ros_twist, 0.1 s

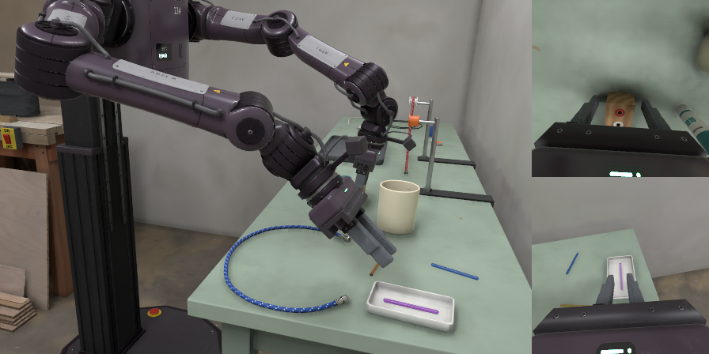R 693 -374 85, 75 -6 -65, -8 -100 0, 22. L 605 71 23, -14 0 -99, -2 -100 0, 77. Base. Camera 710 -1004 391, -29 91 -30, 95 31 2

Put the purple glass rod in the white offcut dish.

right_twist: {linear: {x: -0.062, y: 0.003, z: 0.081}, angular: {x: 0.00, y: 0.00, z: 0.00}}
right_gripper: {position: 0.040}
left_twist: {linear: {x: -0.001, y: -0.004, z: 0.021}, angular: {x: 0.00, y: 0.00, z: 0.00}}
left_gripper: {position: 0.077}
cmd_vel: {linear: {x: 0.000, y: 0.000}, angular: {z: 0.00}}
